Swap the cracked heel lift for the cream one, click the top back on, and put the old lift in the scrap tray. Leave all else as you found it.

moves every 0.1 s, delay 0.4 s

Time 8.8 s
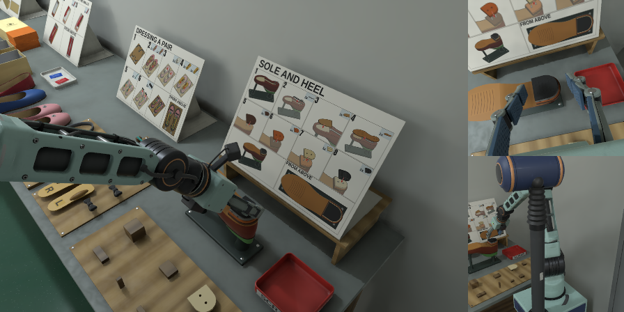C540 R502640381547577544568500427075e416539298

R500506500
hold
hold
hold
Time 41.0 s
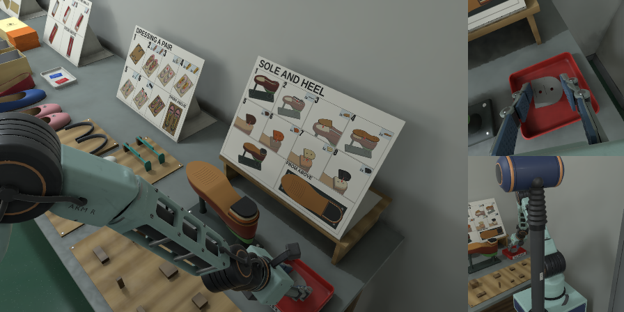C540 R531680355553577537557500418054e441558318

hold
hold
R500501500499500501515
R500501500500500501514
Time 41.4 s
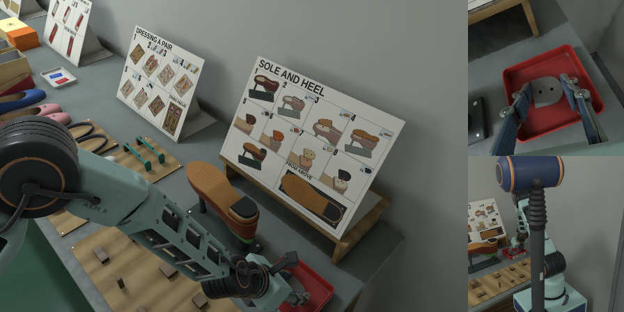C540 R531685355553576537557500418054e442562322

R500501500500500500500
hold
R500499500
hold
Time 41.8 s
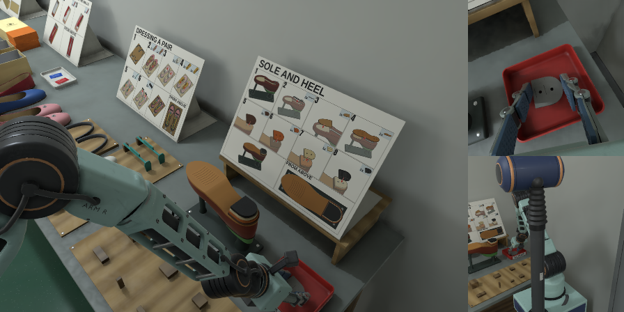C540 R531685355552577537557500418056e442561322

hold
hold
hold
hold
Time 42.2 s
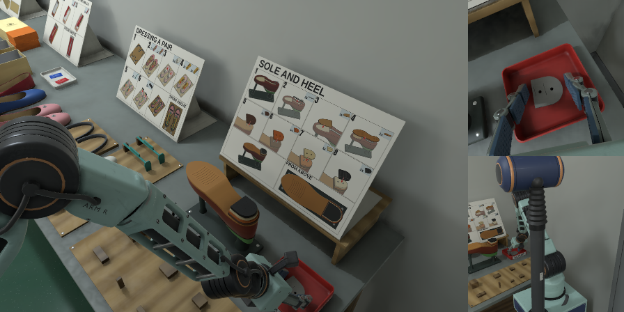C540 R531685355553577537557500418068e442562322

R499494500500500500507
R499486499
R497475497
R495468495
R490463490
R485460485
R481459482
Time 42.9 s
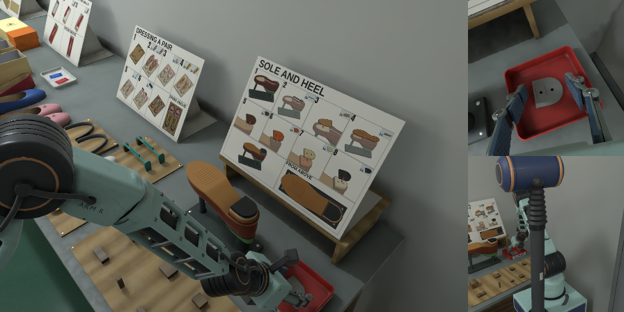C540 R531682355553577537557500418075e441559320

R479461481
R481466482
R484473485
R489481490
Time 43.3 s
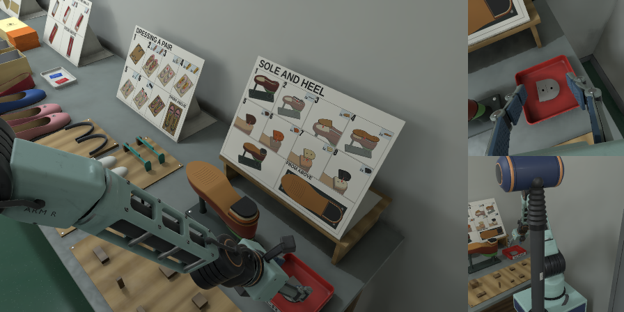C540 R527666351553577536557499418075e433548308

R493489493
R497496497
R499499499
hold
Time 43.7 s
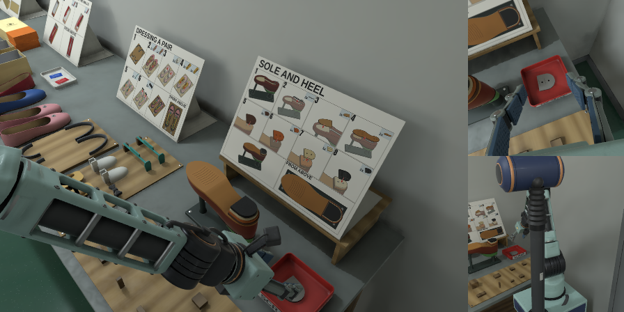C540 R519652344553576536557499418075e418540300

hold
hold
hold
hold
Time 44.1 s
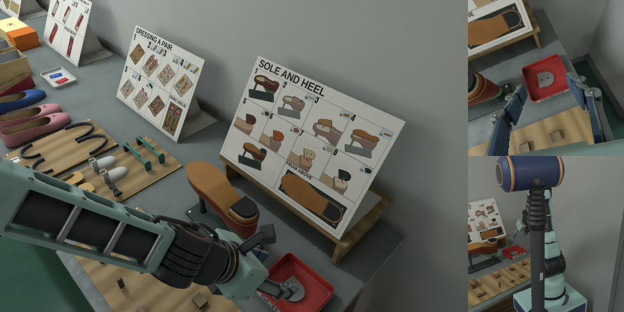C540 R517648341553577537557500418075e414538298

hold
hold
hold
hold
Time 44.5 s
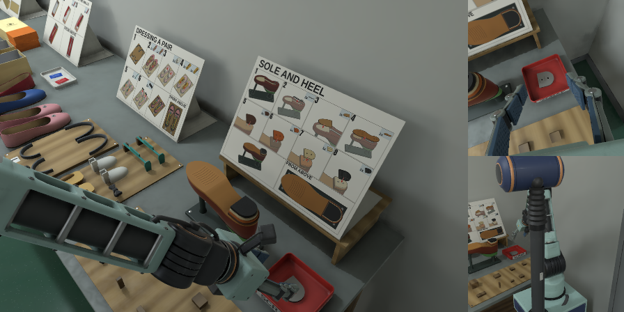C540 R517648341553577536557500418075e414538298

hold
hold
hold
hold
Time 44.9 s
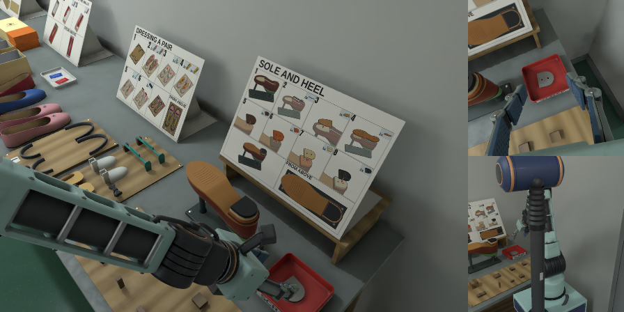C540 R517648341553577536557500418075e414538298

done
